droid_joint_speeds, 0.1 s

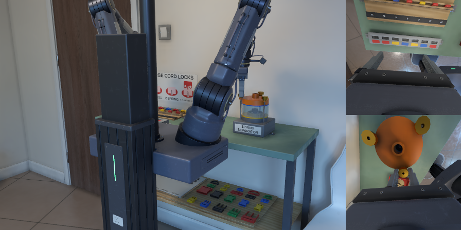R joints -11 22 8 103 -25 64 97, 426 -142 173, 0 0 -100, -91 -41 0, 27. L joints 11 0 -16 106 -19 66 -20, 332 415 197, 0 0 -100, 0 -100 0, 110. Torso joints 479. Base. Camera -914 -741 442, 78 57 -24, 58 -81 -2

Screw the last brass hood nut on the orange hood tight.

[-0.35, 0.03, -0.41, -0.04, 0.13, 0.02, 1.99, 0.80, 0.00, 0.00, 0.00, 0.00, 0.00, 0.00, 0.00, 0.00, 0.000, 0.000, 0.000, 0.00]
